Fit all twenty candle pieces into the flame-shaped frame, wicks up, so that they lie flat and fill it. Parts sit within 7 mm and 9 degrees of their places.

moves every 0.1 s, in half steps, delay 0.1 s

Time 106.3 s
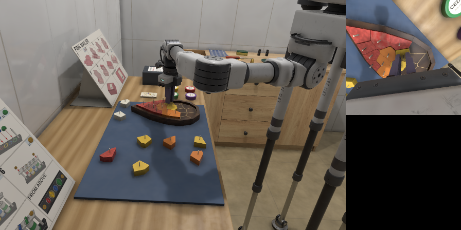C529 R501621504500600500560500580013e529559418

R504470488500494500500
R509476470500486500507
R516486447500476498500
R521492421500464498500
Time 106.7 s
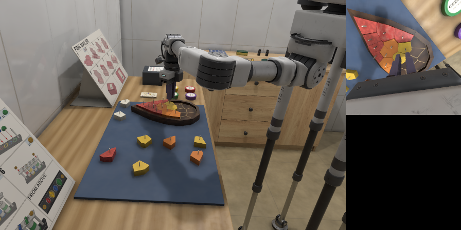C529 R503616500500600500554500584013e531556415

R528496397500454500500
R536498383500448500500e576500399
R537500379500446500500
R535502379500444498500
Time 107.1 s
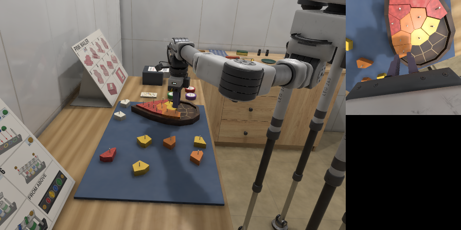C529 R509615477500600500522500598020e543555396

R535500379500444498500
R535500379500444498500
R535500379498446500500
R535502379498446500500
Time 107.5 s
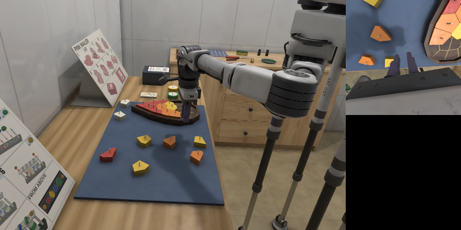C529 R517615450500600501480499598020e566555378

R535506379500446498500
R532514391500450498500
R527520411500460500500
R518524437498472500500e558514488
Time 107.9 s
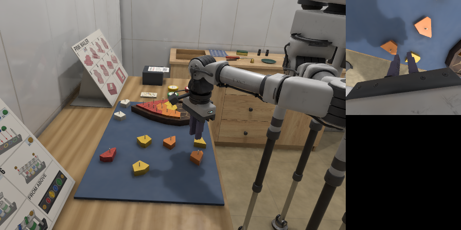C529 R524617426500600501445499583020e591555368

R511524462498482500500e530518495
R505518482
R502510494500498500500
R500504500
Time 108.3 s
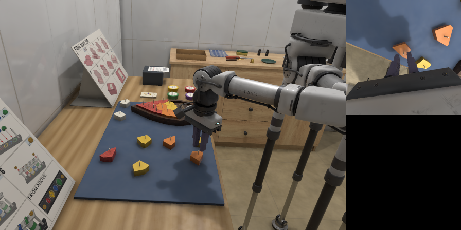C529 R527622418500600500436500576020e600558366

hold
hold
R498512500
R498524500
R498524500
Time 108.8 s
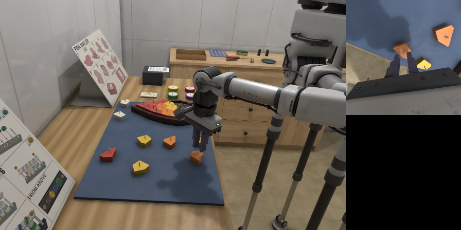C529 R526623418500600500435500576020e600558366

R498516500
R500508500
hold
hold
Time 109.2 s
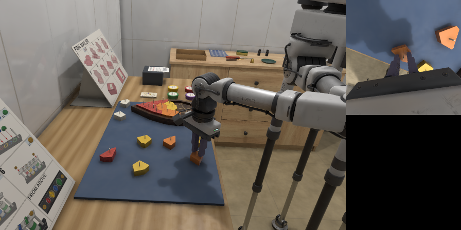C529 R526627418500600500435500576020e599560366

R500500500500500500480
hold
hold
hold
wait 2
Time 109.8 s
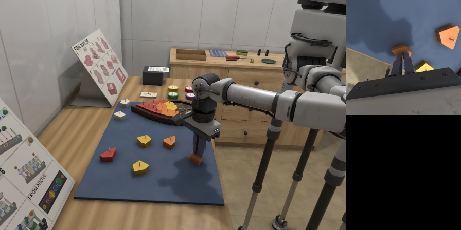C529 R526627418500600500435500576003e600560366

hold
hold
R500484500
R500466502
R498450508500502500500
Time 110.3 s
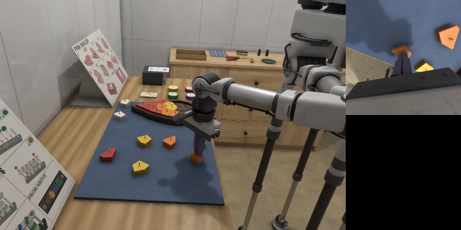C529 R526626418500600500435500576002e600560366

R497440520500508500500
R496444542500516498500
R494458566500526498500
R490476594500538500500
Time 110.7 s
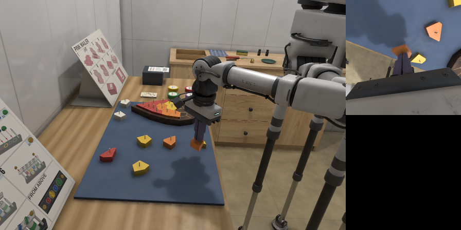C529 R526614423500600500440500580002e596554367

R486488619500546500500
R487496629500550500500
R487498629500550500500
R487500627502550500500
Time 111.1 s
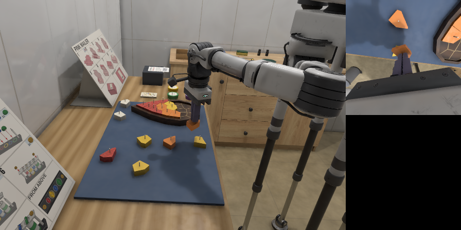C529 R523610447500600499469501595002e575551373

R487502625502548500500
R490506606502540500500
R493510580500532502500
R494516550500520502500
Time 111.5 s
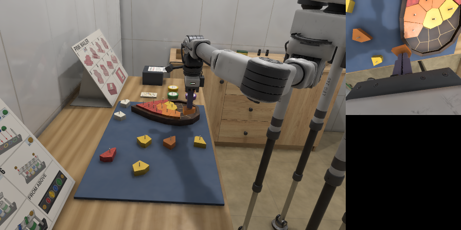C529 R520611473501600500503500600002e552551388

R495520528502512500500
R498520512
R500514504
R500508500
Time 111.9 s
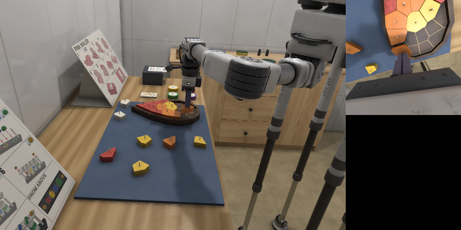C529 R519615481500600500514500599002e545553394

R500504500
hold
hold
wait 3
R500504500
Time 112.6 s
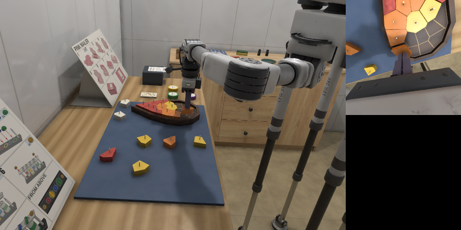C529 R519616481500600500514500599002e545553394

R500508500
R500518500
R500524500
R500524498
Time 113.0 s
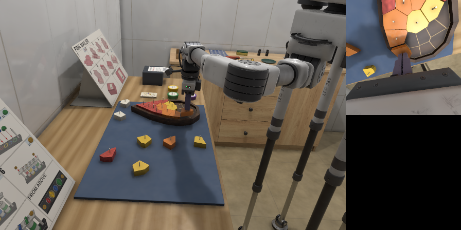C529 R519619481500600500514500599002e545554394

R500520496
R500514496
R500508498500500500511
hold
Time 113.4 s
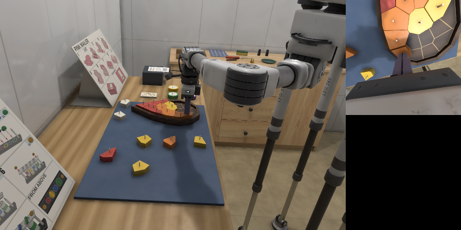C529 R519623480500600500514500599002e545556394

hold
hold
hold
R500502500
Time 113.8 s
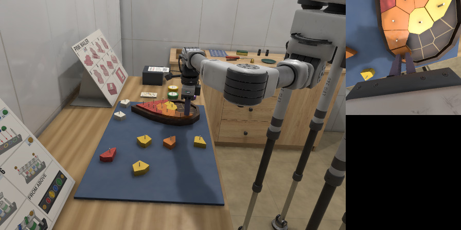C529 R519623480500600500514500599013e545557394

hold
R500500500
hold
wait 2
R500486500
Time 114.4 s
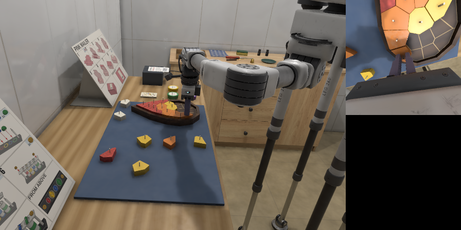C529 R519623480500600500514500599013e545557394

R498472500
R492468502
R482472509500500500507
R461480517
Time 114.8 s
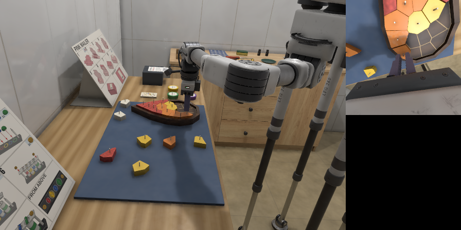C529 R518617480500600500514500599013e545554394

R439486528
R415494539
R396498548
R388500552
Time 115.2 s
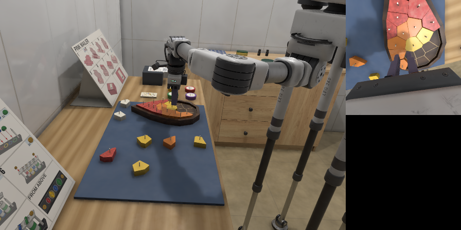C529 R503615487501600500514500599020e539553402

R386502554
R384502554
R384502552
R384506552
